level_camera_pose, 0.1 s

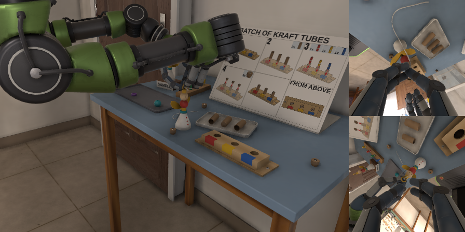R 51 217 779, -23 79 57, -7 57 -82, 12, tips 0 -15 146, 12 14 146, -12 14 147. L 23 256 836, 32 86 -40, 95 -30 12, 0, tips 0 5 144, 12 -3 146, -12 -4 146. Base. Camera 1185, 1 39 92, 100 -2 0
R513554445477579557493557418012t500500500i500500500m500500500 L506564459532586460595470512000t500500500i500500500m500500500 B500500500

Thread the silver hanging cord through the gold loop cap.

R513558446467580550485547413012t500500499m500499500 Lt500493497i500506498m500505498
